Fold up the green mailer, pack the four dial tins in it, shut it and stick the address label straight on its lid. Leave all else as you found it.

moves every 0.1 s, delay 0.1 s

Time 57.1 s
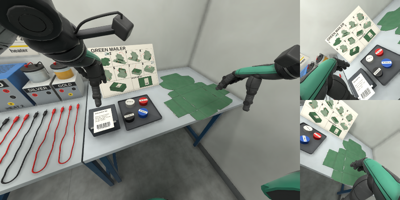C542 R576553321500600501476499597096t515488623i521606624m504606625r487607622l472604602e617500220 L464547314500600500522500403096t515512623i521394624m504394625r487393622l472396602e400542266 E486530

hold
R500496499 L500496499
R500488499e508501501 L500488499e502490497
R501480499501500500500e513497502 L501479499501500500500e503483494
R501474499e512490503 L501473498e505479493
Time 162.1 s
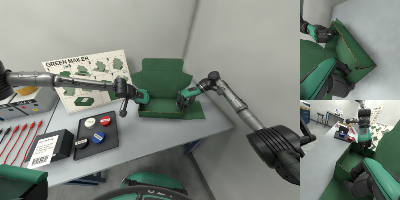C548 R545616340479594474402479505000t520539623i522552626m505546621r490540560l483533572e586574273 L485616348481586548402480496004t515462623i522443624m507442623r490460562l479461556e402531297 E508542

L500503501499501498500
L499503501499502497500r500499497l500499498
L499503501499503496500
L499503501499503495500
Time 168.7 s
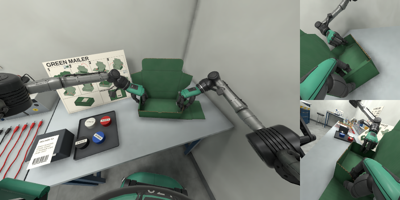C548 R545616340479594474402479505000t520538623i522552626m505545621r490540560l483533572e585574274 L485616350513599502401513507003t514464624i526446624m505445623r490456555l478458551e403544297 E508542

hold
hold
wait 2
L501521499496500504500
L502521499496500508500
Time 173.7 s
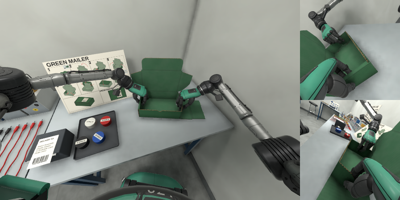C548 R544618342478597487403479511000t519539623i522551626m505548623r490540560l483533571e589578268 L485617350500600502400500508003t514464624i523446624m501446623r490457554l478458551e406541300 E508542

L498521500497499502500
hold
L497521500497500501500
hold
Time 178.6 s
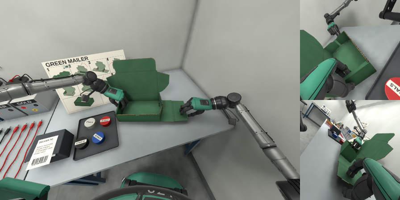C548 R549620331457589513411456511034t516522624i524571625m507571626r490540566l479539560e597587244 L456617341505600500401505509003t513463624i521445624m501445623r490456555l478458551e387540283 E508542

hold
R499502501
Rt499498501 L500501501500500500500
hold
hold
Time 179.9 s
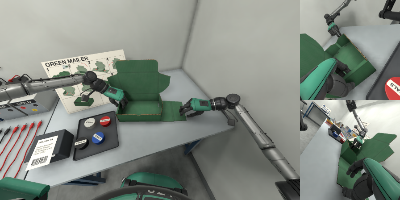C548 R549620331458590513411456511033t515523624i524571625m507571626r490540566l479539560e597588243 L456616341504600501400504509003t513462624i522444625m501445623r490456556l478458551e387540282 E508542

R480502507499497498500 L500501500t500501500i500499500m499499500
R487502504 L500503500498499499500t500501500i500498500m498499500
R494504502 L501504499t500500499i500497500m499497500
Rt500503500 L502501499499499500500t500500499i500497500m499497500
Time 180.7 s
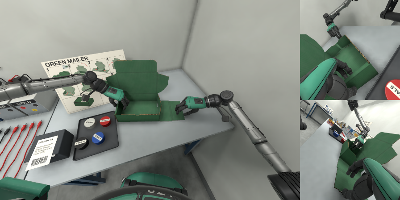C549 R544620333460591511409459508035t514521625i524571625m507571626r490540566l479539560e595588247 L456616340504600499400504507030t514477624i522432626m501431625r490459560l478460554e387540282 E508542

L502460499500498505500t501501500m503499500r500501505l501502503
Rt502500500 L504459496500496512500t500497501m503501500l501501503
Rt502499501 L514468495500495513500l501500502
L530484496500497508500e512487516
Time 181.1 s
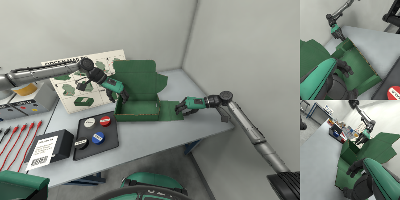C548 R543620333459591511410458508032t514524624i524571625m507571626r490540566l479539560e594588247 L457600340492600500400492502038t516481624i523428625m506428625r490460565l479462558e386535280 E508542

L539504498l500500501
R500501500t502498501 L537524499l500500501
L527538499
Rt501497501 L513548499
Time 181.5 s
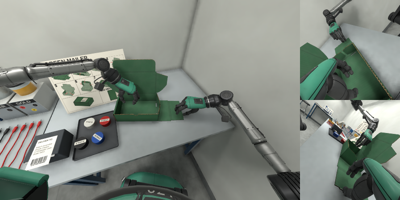C549 R543620333459591511410458508031t515525624i524571625m507571626r490540566l479539560e594588247 L472604338487599499401487501036t516479625i523427625m506428625r490460566l479461559e392532288 E508542

Rt501496500 L504547499
L500538499
R497497500500500500500t501496500 L499525500e505507503
R493488500500500499500t501496501 L500512500
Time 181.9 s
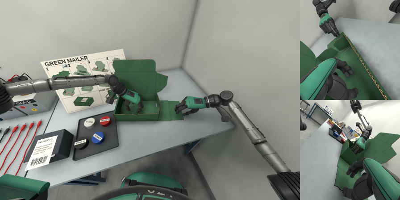C549 R543620333459591511410458508033t515524624i524571625m507571626r490540566l479539560e594588247 L474621338488599499401488501036t516479625i523428625m506428625r490460566l479461559e397540292 E508542

R487475501500499498500 Li501498501
R481464502500497498500 Lm500497501
R473459502500496498500t501505499 L497506500m500496501
R465460502500496499500t500510499 Li501495502
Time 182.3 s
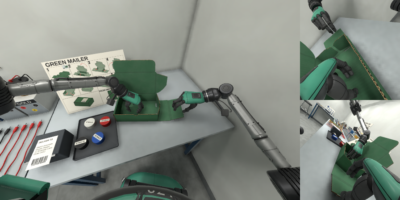C548 R537608334462592510408461506044t516512626i524571625m507571626r490540566l479539560e594586250 L474622339489599499401489500033t516479625i523432624m506430625r490460566l479461559e397540292 E508542

R459465502500496500500t500513498 Li501493502m500495502
R456472503t499504499 Li501493502
R453481503500500502500t499501500 Li501492501m500496501
R450489503500500504500 Lm500496501
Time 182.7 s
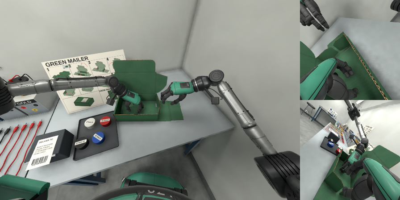C548 R519595334462592508408462502033t516524624i524571625m507571626r490540566l479539560e590584259 L475622339489599500401489500034t516479625i524431625m506429625r490460566l479461559e397540292 E508542

R468492503 Li501492501
R509491501500500502500 Li501491501m500496501
R541491499 Li501491502
R552494498
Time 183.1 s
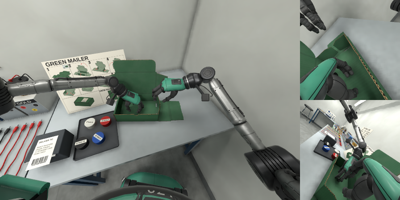C548 R514590334459591508409458502033t515523624i524571625m507571626r490540566l479539560e585585262 L475622339490599500401490501035t516479625i524430625m506427625r490460566l479461559e398540292 E508542

R550497498 Li501491502
R548498499 Li501490502
R539498500 Li501489502m500497502
R521499501 Li501488502
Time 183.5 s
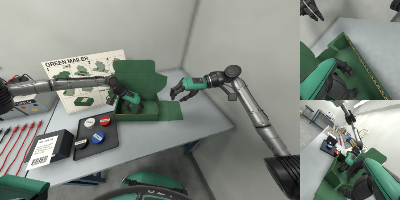C548 R535589333458590509409458502033t515523624i524571625m507571626r490540566l479539560e594583257 L474622339489599500401489500035t516479625i524430625m506427625r490460566l479461559e397540292 E508542

Li501488501
hold
Li501487501
hold
Li501488501
R500501502
Li501487501
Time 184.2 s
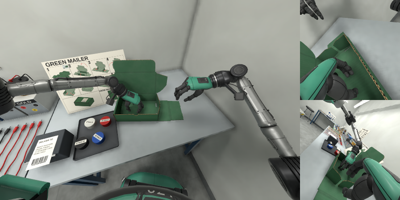C548 R537588333458590508409458502033t515523624i524571625m507571626r490540566l479539560e596582256 L474622339489599500401489501036t516479625i524429625m506427625r490460566l479461559e397540292 E508542

hold
Lm500498501
hold
R501503502
R507518507500500497500
R514536512500501494500 Lm501499501
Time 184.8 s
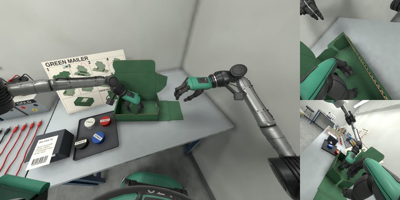C548 R538589334458590508409458502033t515523624i524571625m507571626r490540566l479539560e596582256 L474622339489599500401489501037t516479625i524428625m506427626r490460566l479461559e397540292 E508542

R517545514499501492500
R516548514499501491500
R509547510500501491500
R502544505500501492500e496502500 Lm500499500
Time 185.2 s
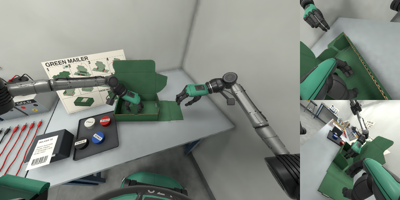C548 R544607339468594507405468503033t515523624i524571625m507571626r490540566l479539560e594582257 L474622339489599500401489501036t516479625i524428625m507427626r490460566l479461559e397540292 E508542

R499533502500500494500e497502499
R500521501
R500511500
R500505500t500499500
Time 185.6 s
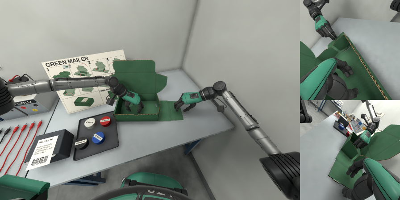C548 R545621340476597508403476504033t515523624i524571625m507571626r490540566l479539560e592583258 L474622339489599500401489501037t516479625i524428625m507427625r490460566l479461559e397540292 E508542

hold
Rt500497500 Lm500500501
R500504501500500501500t500497501
R502502500500500508500
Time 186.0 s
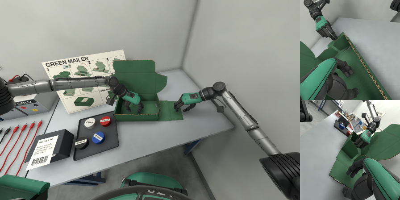C548 R545622340477597508403476504032t515524624i524571625m507571626r490540566l479539560e593583258 L474622339489599500401489501037t516479625i523428625m506427625r490460566l479461559e397540293 E508542

R504499500500499516500t500497501
R505500500500498520500t500496501 L500508499
R502501500501498520500 L501508499
R495502500501499514500 L503508499m499500500
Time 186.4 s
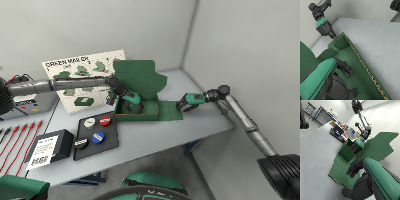C548 R546620340456589509410456502033t515523624i524571625m507571626r490540566l479539560e591585257 L475622339489599500401489501036t516479625i523428625m506428625r490460566l479461559e397540293 E508542

R489504501500500507500 L503508499m500499500
R490504501499500503500 L502508499i502487501
hold
R497502500t501496500 Li502486501
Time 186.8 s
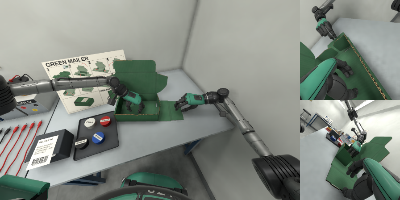C548 R543620340448585509415448501034t515523624i524571625m507571626r490540566l479539560e588586258 L476622339489599500401489500035t516479625i523429625m506429625r490460566l479461559e398540293 E508542

R498499500 Lm500498501
R498494500
R498488500 Li502485502m500497501
R497480501t500501500
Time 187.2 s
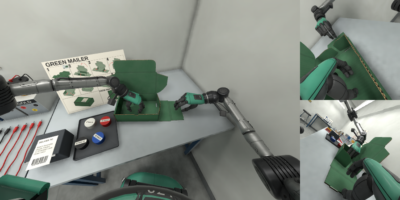C548 R542618340448585509415447501037t515519624i524571625m507571626r490540566l479539560e589586257 L476622339489599499401489501035t516479625i524429625m506429625r490460566l479461559e398540293 E508542

R495474501t500503500 Li502484502m500497501
R490468501 Lm500497501
R485463501
R477462501 Lm500497501
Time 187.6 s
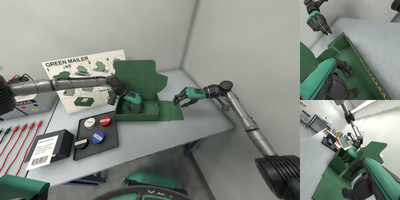C548 R539606340448585509415447501034t516522624i524571625m507571626r490540566l479539560e590585257 L476622339489599500401489500036t516479625i524429625m506428625r490460566l479461559e398540293 E508542

R470463501e498495508 L500508499i502484501
R464468501e495496510
R460473501 Li502483501
R458481501
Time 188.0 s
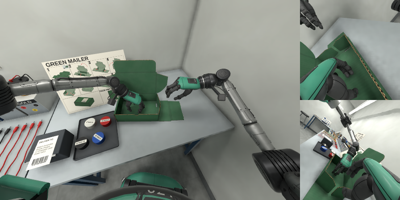C548 R525590340448585508415447501034t516522624i524571625m507571626r490540566l479539560e589584261 L476622339489599500401489500036t516479625i524429625m506428625r490460566l479461559e398540293 E508542

R459488501
R475494501
R497498501
R521502501500500498500 Li501487502
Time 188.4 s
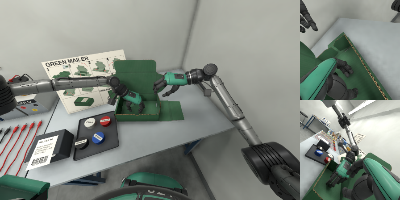C548 R512585340448585508415447501034t516522624i524571625m507571626r490540566l479539560e583584265 L476622339490599500401490501038t516479625i524426625m506427625r490460566l479461559e398540293 E508542

R537504501500500495500
R541505502500501493500 Lm500499501
R539506502500500493500 Li501487501
R538509499499497495500 Li501487501
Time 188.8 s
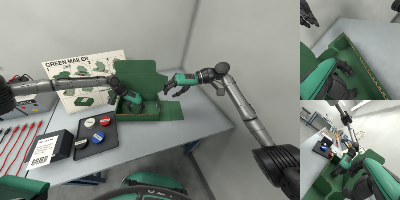C548 R526587340454588509411454501034t516522624i524571625m507571626r490540566l479539560e589582263 L476622339490599500401490501038t516479625i524427626m506426626r490460566l479461559e398540293 E508542

R537511496499495497500 Lm500501500
R524508496
R509504499 Li501488501
Li501488500m500501499
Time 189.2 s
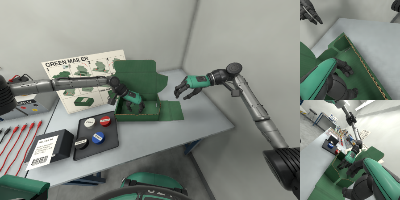C548 R538591338457590507410457498034t516522624i524571625m507571626r490540566l479539560e594580261 L476622339490599500401490501037t516479625i524427626m506426626r490460566l479461559e398540293 E508542

hold
hold
hold
R507517501500501499500 L495488501500498502500i500489501
R515534501500503499500 L492469502500497502500
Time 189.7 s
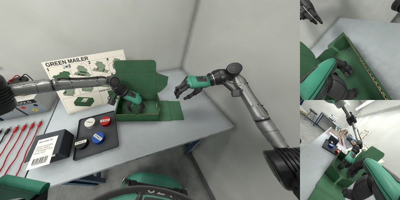C548 R539591338457590506410457498034t516522624i524571625m507571626r490540566l479539560e594580261 L476622339490599499401490501037t516479625i524426625m506427625r490460566l479461559e398540293 E508542

R518541500500504500500 L490455504500496501500i500503500
R516540499500504501500 L485455502500497501500i500510499
R510541499500503501500 L475461501500498500500i500511499e484485484
R504540499 L466471501
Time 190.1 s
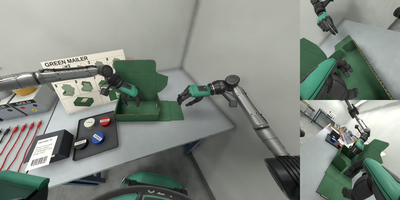C549 R545607338458590508410457502034t516522624i524571625m507571626r490540566l479539560e594583255 L471606339488599499401488496040t515479625i524421626m506427625r490460566l479461559e392535288 E508542

R501526499 L461488501499501498500
R500509500500500500500 L461506501499502495500
L473522502500503491500
L487529504500504488500
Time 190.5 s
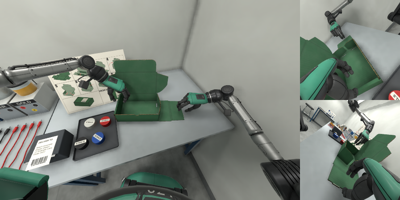C549 R547618338457590509410457503034t516522624i524571625m507571626r490540566l479539560e592585254 L456600340492600499400492497037t515479625i524427625m506427625r490460566l479461559e385534279 E508542

L496521503500503492500
hold
hold
hold
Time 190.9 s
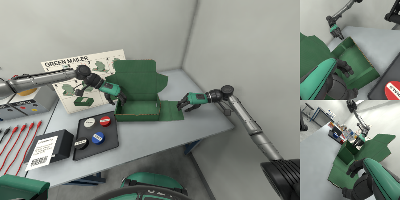C549 R547618338457590509410457503034t516522624i524571625m507571626r490540566l479539560e592585254 L453608341504600499400504501037t515479625i524427625m506427625r490460566l479461559e384537278 E508542

L500500500
hold
hold
R500499499
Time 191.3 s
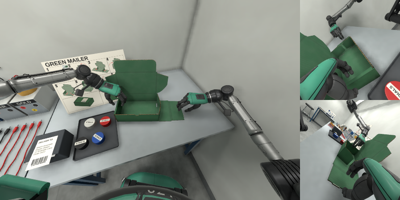C549 R547618338457590509410457503034t516522624i524571625m507571626r490540566l479539560e592585254 L453608341503600499400503500037t515479625i524427625m506427625r490460566l479461559e384537278 E508542

hold
hold
hold
R500505500 L500512499500500501500t500495499i500505500m500505500
